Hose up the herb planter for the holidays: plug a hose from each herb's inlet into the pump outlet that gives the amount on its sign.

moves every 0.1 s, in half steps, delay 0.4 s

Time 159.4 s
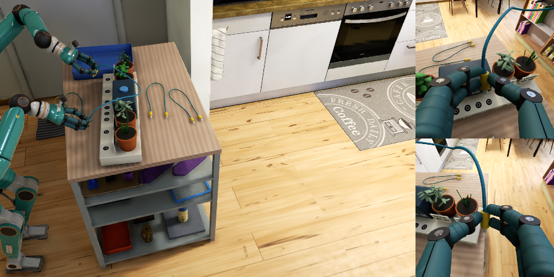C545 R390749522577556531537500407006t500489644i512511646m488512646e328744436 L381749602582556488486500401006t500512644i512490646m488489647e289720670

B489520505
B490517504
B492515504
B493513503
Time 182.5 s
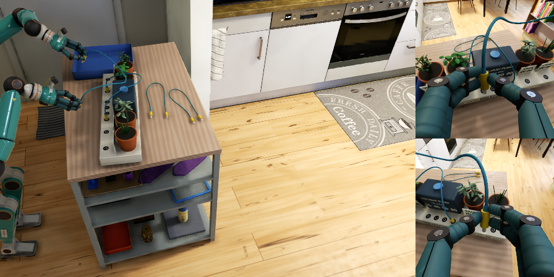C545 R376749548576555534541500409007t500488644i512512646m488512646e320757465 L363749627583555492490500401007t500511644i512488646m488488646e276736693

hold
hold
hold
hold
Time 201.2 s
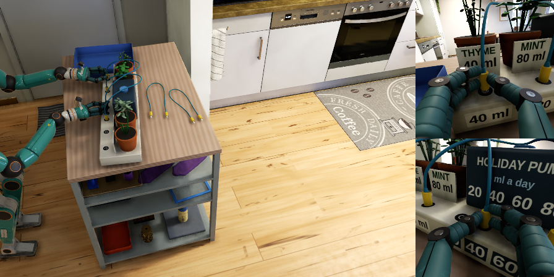C545 R379808616583505556556486418005t500490644i512512646m488512646e302813515 L371808674600504500500511401006t500511644i512488646m488488646e240820670

L501534503497498508500
L501538503
L501534503
L501534503499500509500
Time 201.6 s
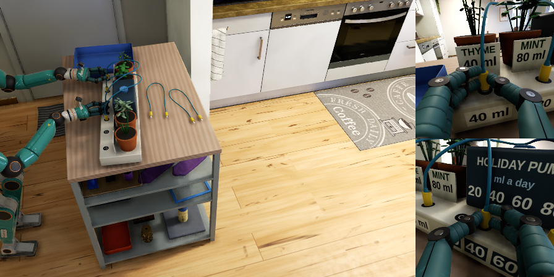C545 R379808616583505556556486418005t500490644i512512646m488512646e302813515 L370809674600504500500512401006t500510644i512488646m488488646e240819670

hold
hold
hold
L501526503499500506500
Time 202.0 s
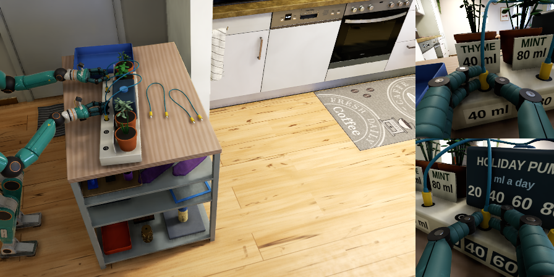C545 R379808616583505556556486418005t500490644i512512646m488512646e302813515 L370810674600504501500511401006t500510644i512488646m488488646e240820669

L502516504498500503500
L503508502499500502500
L503504502
L505500503
L505500503500500500500
hold
L503500502
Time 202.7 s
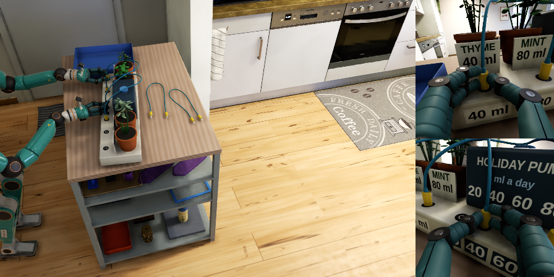C545 R379808616583505556556487418005t500490644i512512646m488512646e302813515 L370810674600504501500511401005t500510644i512488646m488488646e239820669

hold
hold
Rt500525485i500478489m500478489 Lt500475485i500521489m500522489
Rt500512494i500490495m500489495 Lt500488494i500510495m500511495
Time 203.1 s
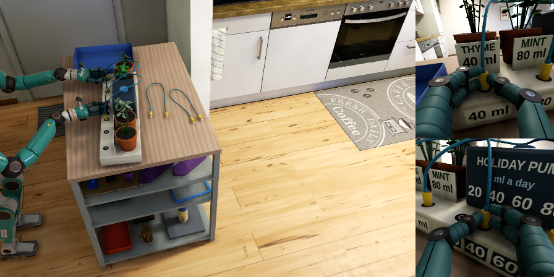C545 R379808616583505556556486418005t500490644i512512646m488512646e302813515 L370810674600505501500511401005t500510644i512488646m488488646e240820669

Rt500495500i500503499m500503499 Lt500505500i500496499m500497499
Rt500489502i500508500m500508500 Lt500511501i500492500m500492500
Rt500488502i500508500m500509500 Lt500511502i500491501m500491501
Rt500490502i500507501m500508501 Lt500509501m500493501
Rt500497501i500503501m500503501 Lt500503501i500497501m500497501
Ri500500501
Ri500499500m500499500 Lt500499500
Lt500499500m500501500
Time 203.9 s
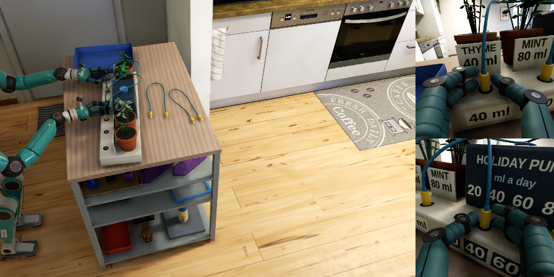C545 R380808617583506556556486418021t500481645i512519646m488518646e302813515 L371810675600505501500511401020t500519645i512482646m488482646e240820669

R497498498499500502500 L496498500501500503500
R491494492496500507500 L488494500500500507500
R481484486493500512500 L475482499499500513500
R470470479491500515500 L462468497500500519500
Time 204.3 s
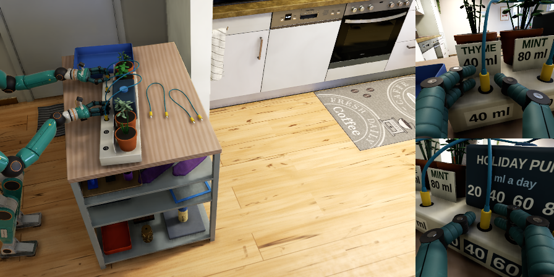C545 R380808617583505556556486418026t500478646i512521647m488521647e302813516 L371810675600505501500511401027t500522646i512479647m488479647e240820669

R464456471488500523500e533470469 L454452490499500528500
R465446462488502530500e543458472 L451436481497500536500
R476446455492504540500e543454480 L459428468494498541500
R495458447497508550500e538456488 L472438454491496544500
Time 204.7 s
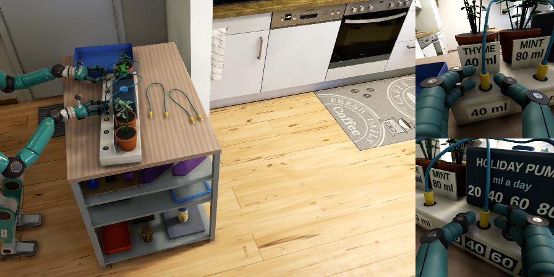C545 R376804614582514555557487419026t500478646i512521647m488521647e305811512 L366806674599514501499511401026t500522646i512479647m488479647e237820670

R507464443499512556500e537456497 L483446447489494545500
R512470442499514556500e535456505 L487448445489492545500
R512470442499516556500e533454511 L489448446491492544500e611416529
R515470441497520557500e533450516 L487446445491492544500e604394534
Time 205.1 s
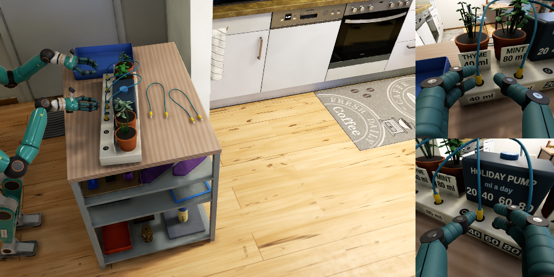C545 R371795606577536552558495418026t500478646i512521647m488521647e311804507 L358794669593537501498507400026t500522646i512479647m488479647e241816674

R515472441496522556500e532446520 L488448448491490544500e598382528
R514472443493524552500e531444522 L488448448491490544500e592382510
R512472442492526551500e531438519 L489448446491490544500e586382497
R514470443489528552500e535420505 L490446444493488545500e571366499
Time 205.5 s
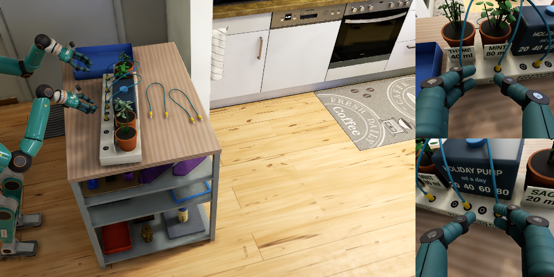C545 R374789593562565544546516413026t500478646i512521647m488521647e318795507 L355783657577564501502499400026t500522646i512479647m488480647e263803680

R515472441486528550500e537404490 L490448444493488545500e554352500
R516472440485530547500e531396484 L490446447494488543500e541352490
R515472441483532546500e522396490 L489448449494488541500e534368476
R517472442480532544500e515396502 L491452450494488536500e527384467
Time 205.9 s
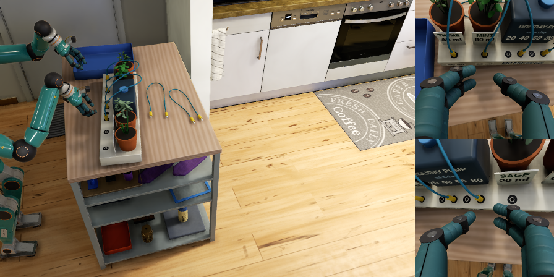C545 R376784580538587531521525405026t500478646i512521647m488521647e325783511 L352772645553585501509495401026t500522646i512479647m488480647e283778683

R514478450481526538500e510410511 L492462455496490533500e522408464
R512484462486520527500e504428512 L494468464498492527500e518428467
R508490476491514515500e502452508 L497478475498496518500e510452476
R504494490496506507500
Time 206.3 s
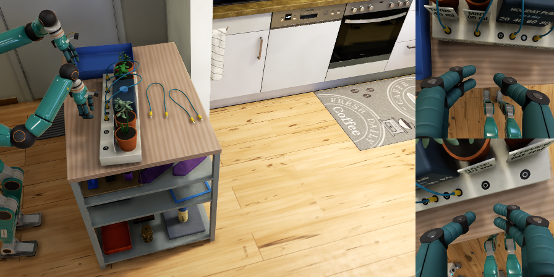C545 R379779567510598514492515401026t500478646i512521647m488521647e332762509 L349761633524597502520497402026t500522646i512479647m488480647e293747681

hold
L499498502
hold
hold
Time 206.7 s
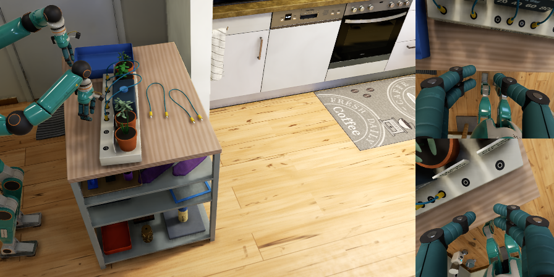C545 R381776560493600504477502403026t500478646i512521647m488521647e333746511 L348756627506600502525500403026t500522646i512479647m488480647e296731674

hold
L500498500
hold
hold
hold
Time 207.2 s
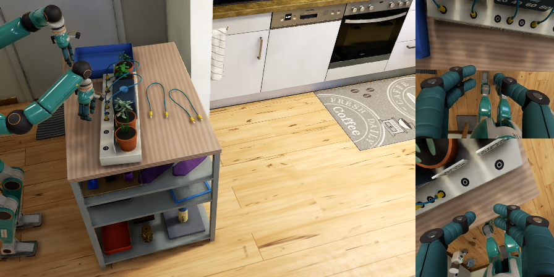C545 R381776560493600504477502403026t500478646i512521647m488521647e333745511 L347755627507600502525500403026t500522646i512479647m488480647e296731673

hold
B502497498
B505494496
L502500497 B507490494
B509487492
B511484489
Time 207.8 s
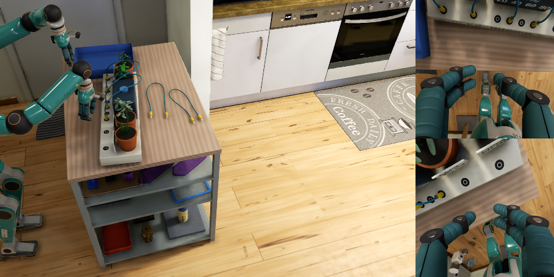C545 R381776560493600504477502403026t500478646i512521647m488521647e333745511 L348755627507600502524500403026t500522646i512479647m488480647e297731673

B514481487
B516478486
B517475484
B519472482
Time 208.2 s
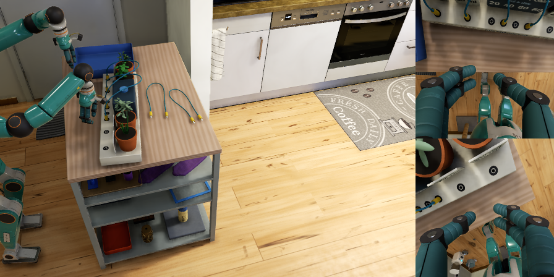C545 R384776554493600504476502403026t500478646i512521647m488521647e335745506 L352755621507600502523500403026t500522646i512479647m488480647e301731669

B521470480
B522468479
B523466478
B524464477
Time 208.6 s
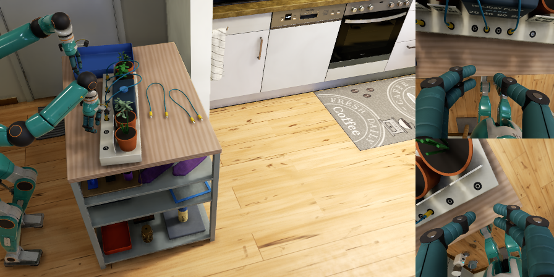C545 R392776539494600504471502404026t500478646i512521647m488521647e340745494 L362755608507600501519500402026t500522646i512479647m488480647e314731657

B525463476
B526462475
B527461474
B528460474
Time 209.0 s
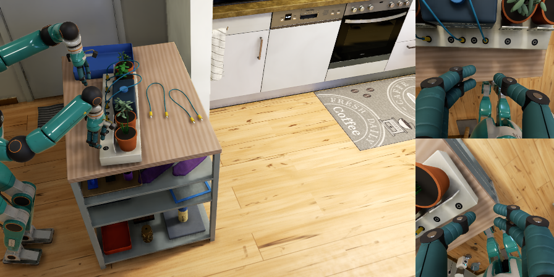C545 R402776514494600505465502406026t500478646i512521647m488521647e349745469 L377755584507600501512500401026t500522646i512479647m488480647e335731634

B528459474
B528459473
B527459473
B527460474
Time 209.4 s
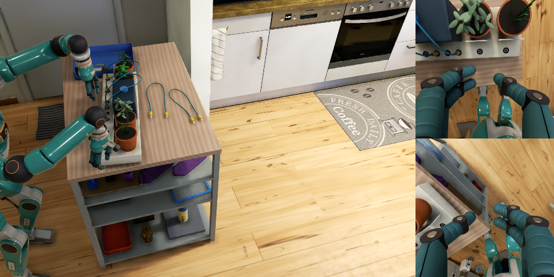C545 R411776486494600505458502409026t500478646i512521647m488521647e355745445 L392755558507600501504500400026t500522646i512479647m488480647e354731611

B527461475
B526462475
B525464476
B524465477
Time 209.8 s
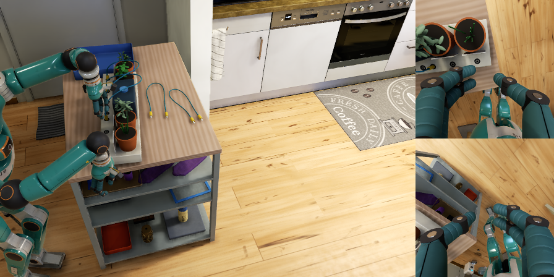C545 R419776455495600506451503413026t500478646i512521647m488521647e359745419 L405755529507600500496500400026t500522646i512479647m488480647e371731585

B523467478
B522469480
B520471481
B518473483
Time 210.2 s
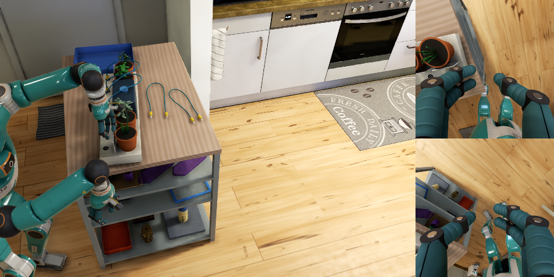C545 R423776430495600506445503416026t500478646i512521647m488521647e361745402 L415755505507600500490500401026t500522646i512479647m488480647e382731566

B517476485
B515479486
B513482488
B510485490
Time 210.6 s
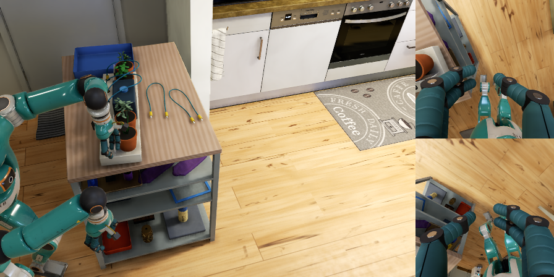C545 R426776406495600507440503420026t500478646i512521647m488521647e362745382 L422755481507600499484500401026t500522646i512479647m488480647e394731545

B508489492
B506492494
B504495497
hold
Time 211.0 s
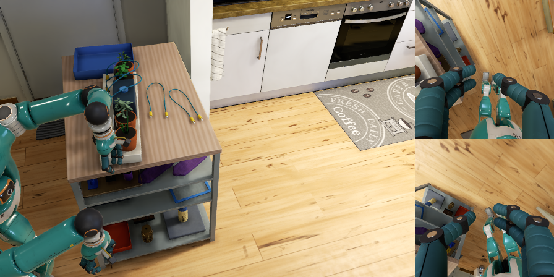C545 R427776388496600507436503423026t500478646i512521647m488521647e362745365 L426755463507600499479500402026t500522646i512479647m488480647e401731527

B503498505
B509497512
B516494520
B522491528
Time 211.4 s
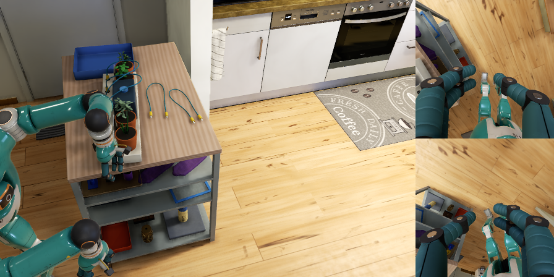C545 R427776383496600507435503424026t500478646i512521647m488521647e362745362 L427755458507600499478500403026t500522646i512479647m488480647e403731523

B528489536
B534487544
B539486550
B544484557
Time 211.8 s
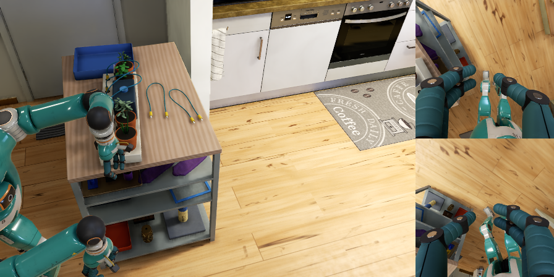C545 R431775386496600506438503422026t500478646i512521647m488521647e368745362 L429755460507600499481500402026t500522646i512479647m488480647e404730524

B549483562
B553482568
B556481572
B559480576
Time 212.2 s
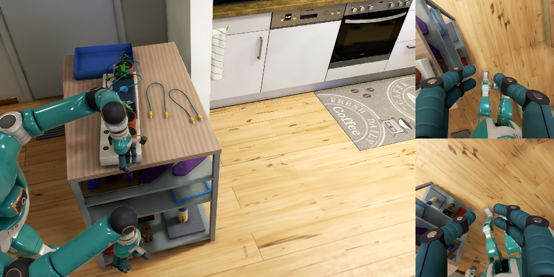C545 R451776394495600506448503415026t500478646i512521647m488521647e391745363 L440755469507600500493500400026t500522646i512479647m488480647e406731529

B562479579
B564479582
L502502501 B566479584
B566478584
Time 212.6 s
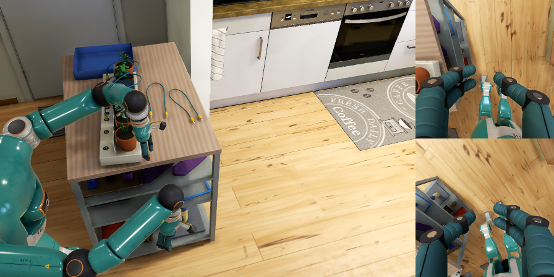C545 R480776414494600505466502406026t500478646i512521647m488521647e427745372 L455755484507600501513500401026t500522646i512479647m488480647e410731537

B566478584
B565479583
B564479582
B562479580
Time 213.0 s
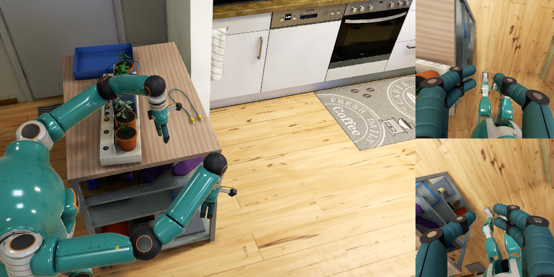C545 R510776445493600503490502401026t500478646i512521647m488521647e468745391 L468755507507600503537500407026t500522646i512479647m488480647e411731547

B560480577
B557481572
B553482567
B548483563
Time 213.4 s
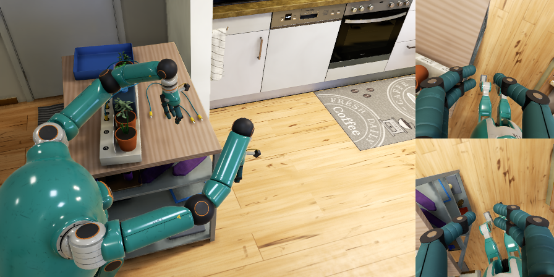C545 R531776483492600501515502401026t500478646i512521647m488521647e504745421 L475755533506600504558500419026t500522646i512479647m488480647e410731558

B544485557
B539486550
B533488543
B527489536
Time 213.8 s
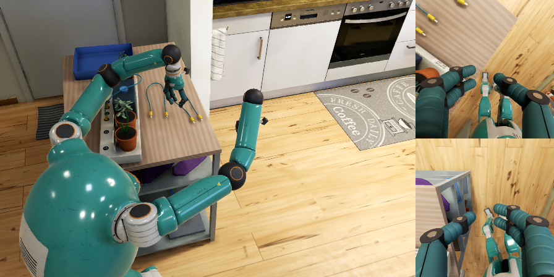C545 R541776521492600499536502407026t500478646i512521647m488521647e528745454 L476755557505600505575500434026t500522646i512479647m488480647e407731567

B522491529
B516494521
B510496513
hold
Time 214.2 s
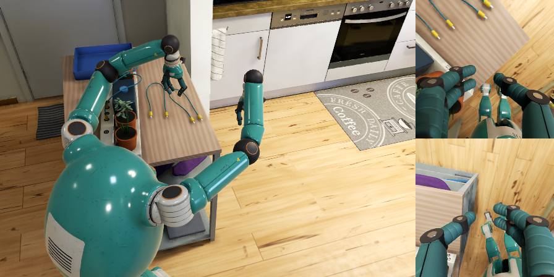C545 R543776548492600498550502413026t500478646i512521647m488521647e541745480 L473755574504600506584500446026t500522646i512479647m488480647e403731573

hold
B500500500
B501499503
B502496508
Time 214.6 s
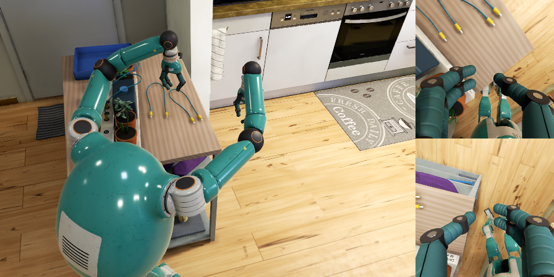C545 R543776560492600498556502417026t500478646i512521647m488521647e545745491 L471755581503600506588500452026t500522646i512479647m488480647e402731575

B503492514
B505488522
B506485529
B507482536
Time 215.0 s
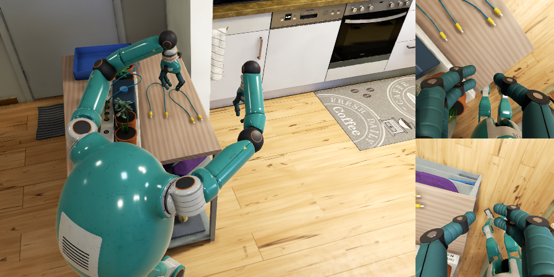C545 R542776560492600498556502417026t500478646i512521647m488521647e545745492 L470755581503600506588500452026t500522646i512479647m488480647e401731575

B509478542
B510475549
B511472554
B512470559
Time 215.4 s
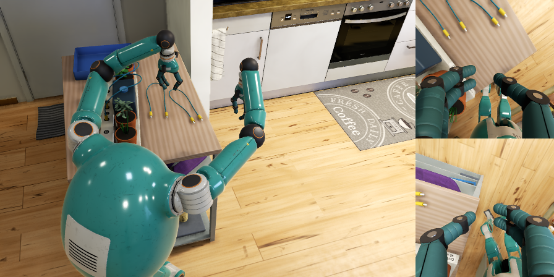C545 R540776565493600497561502421026t500478646i512521647m488521647e547745498 L467755582503600506590500457026t500522646i512479647m488480647e399731572

B514468563
B515466567
B516464570
B516463573
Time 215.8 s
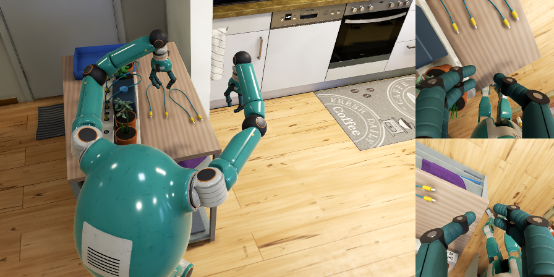C545 R534776577493600496571502430026t500478646i512521647m488521647e550745511 L459755583502600507596500471026t500522646i512479647m488480647e393731564

B516463574
B516462575
B517462576
B517462575
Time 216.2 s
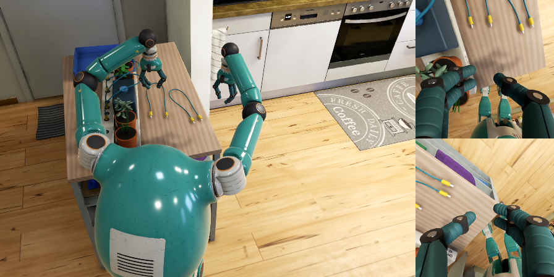C545 R522776593494600495584502445026t500478646i512521647m488521647e551745531 L448755584501600507599500490026t500522646i512479647m488480647e387731552

B516463574
B516464572
B515465570
B514466566
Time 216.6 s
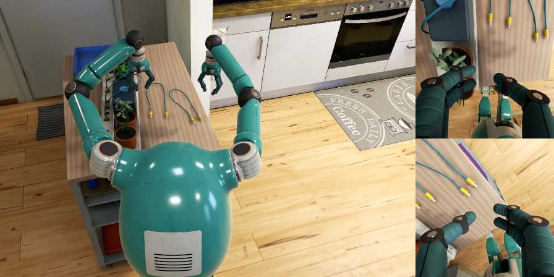C545 R506776606495600494594502465026t500478646i512521647m488521647e548745553 L435755581499600507599500512026t500522646i512479647m488480647e382731536

B513468562
B512471557
B511474552
B510476547
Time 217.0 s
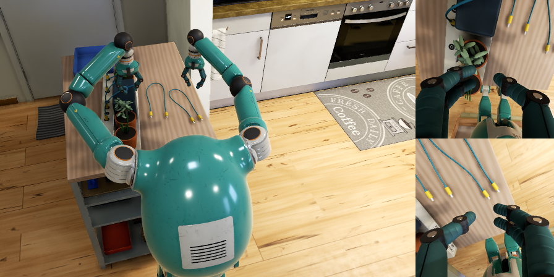C545 R487776616497600493599502486026t500478646i512521647m488521647e540745573 L424755576498600507594500534026t500522646i512479647m488480647e382731521

B509479541
B507482534
B505486527
B504490520
